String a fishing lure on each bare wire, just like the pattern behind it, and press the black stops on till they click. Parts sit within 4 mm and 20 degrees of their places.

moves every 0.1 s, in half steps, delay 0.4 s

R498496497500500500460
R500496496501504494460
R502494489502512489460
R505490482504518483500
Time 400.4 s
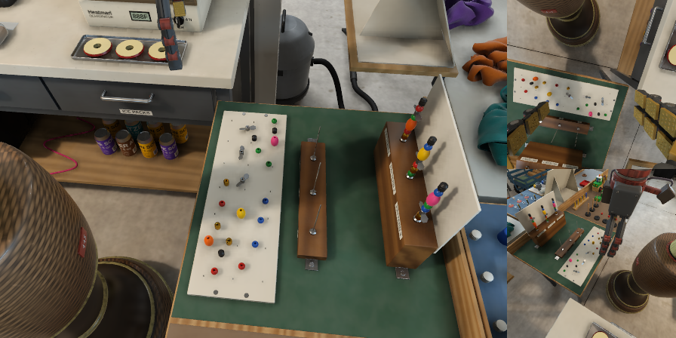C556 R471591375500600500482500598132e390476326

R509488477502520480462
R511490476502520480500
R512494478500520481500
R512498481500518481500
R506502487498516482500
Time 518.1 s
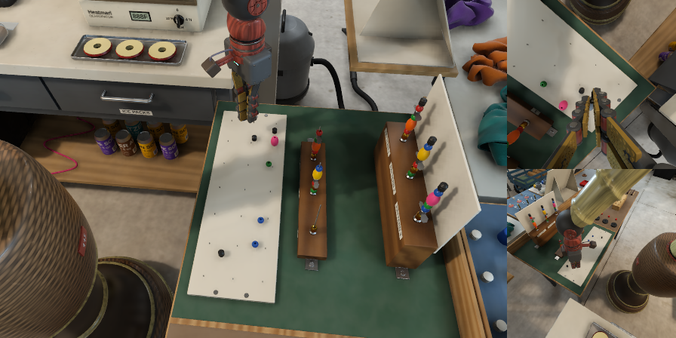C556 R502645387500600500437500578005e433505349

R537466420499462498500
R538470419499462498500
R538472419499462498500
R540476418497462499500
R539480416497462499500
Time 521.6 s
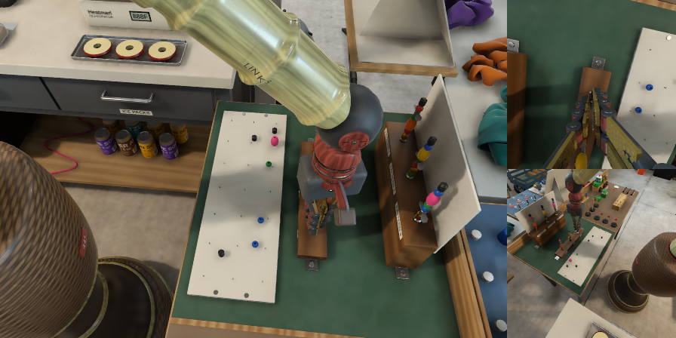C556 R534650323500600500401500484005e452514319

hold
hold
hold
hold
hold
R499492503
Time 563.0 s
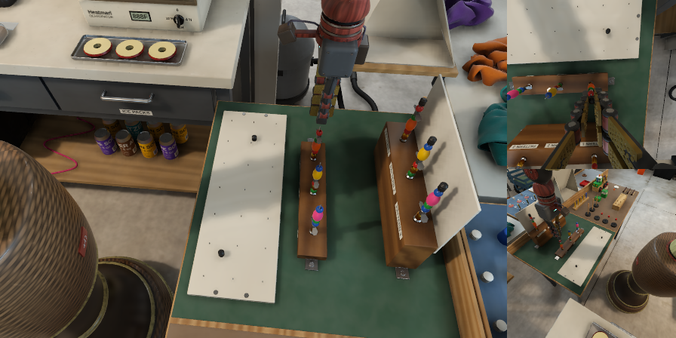C556 R537625368500600500508500600009e447508339

R499512498
R499516498
R499514498
R496512498
R496510498
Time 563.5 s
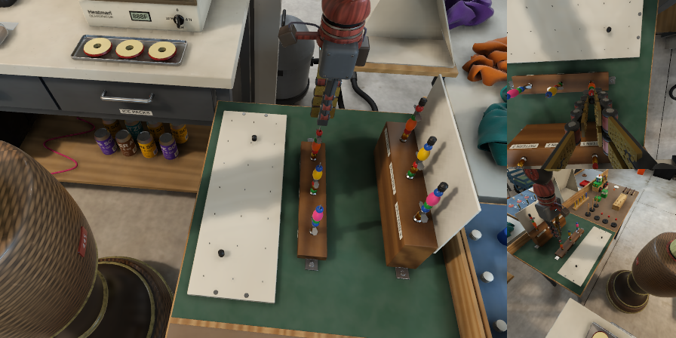C556 R537626368500600500508500600009e447509339

R498508497
R498508497
R498508497
R498512497
R498514497
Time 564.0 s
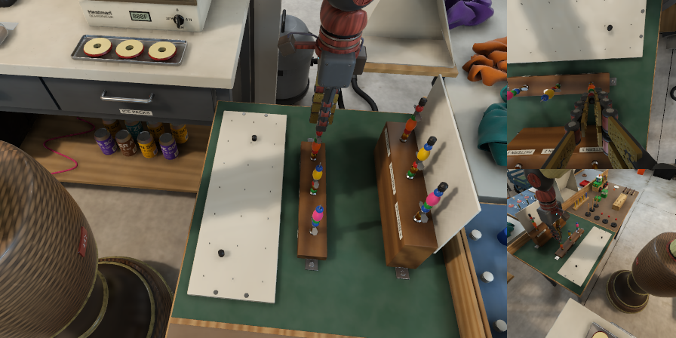C556 R537630368500600500508500600009e448510339

R499510498
R499506498
R499500498
R499496498
R499494498
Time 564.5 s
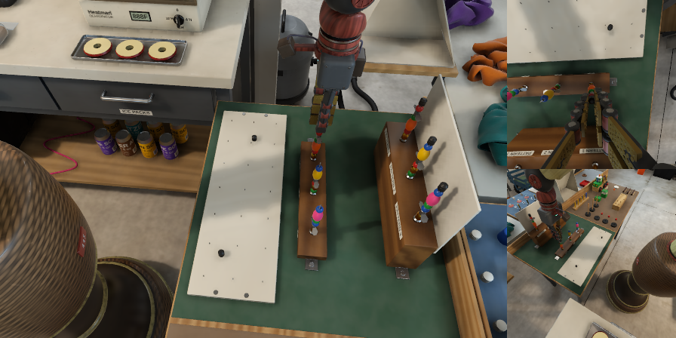C556 R537631368500600501508499600009e449511339

hold
hold
hold
R499494498500500500513
hold
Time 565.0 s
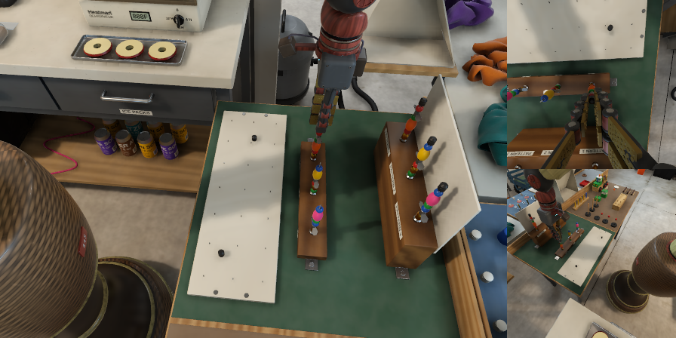C556 R537631368500600500508500600009e449511339

hold
hold
R498494497
hold
hold
hold
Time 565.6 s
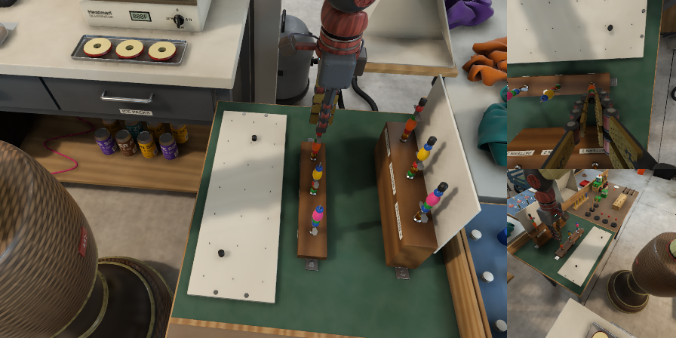C556 R537631368500600500508500600014e449511339

R496492498
R496482498
R489474502500492500500
R477476508500476500500
R460492516500464500500
R447512522500462500500
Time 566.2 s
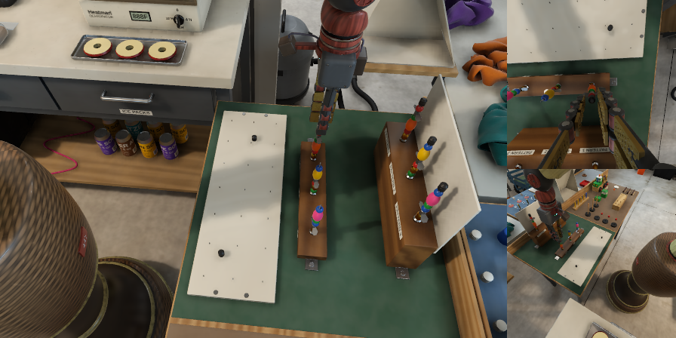C556 R537630368500600500508500600022e449511339

R438530525500462500500
R439538527500460500500
R441540526500460500500
R444542524500462500500
R443542522500462500500
